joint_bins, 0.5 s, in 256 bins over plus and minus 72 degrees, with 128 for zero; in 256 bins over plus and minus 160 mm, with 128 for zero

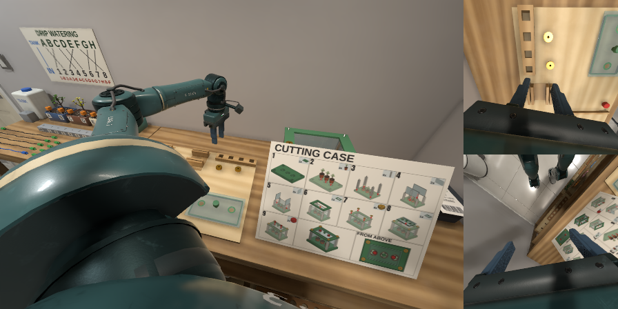R joints 131 39 -94 114 -52 97 -104, 329 -125 383, 0 0 -100, 0 100 0, 110. L joints 71 83 -72 78 -92 90 -70, 401 580 151, -1 0 -100, -90 -43 1, 43. Torso joints 481. Base. Head 53 38. Camera 81 69 541, 47 62 -62, 80 -61 0

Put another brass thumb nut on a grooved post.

128 128 128 128 128 128 128 255 119 141 125 117 136 117 170 99 128 128 128 128 128 128
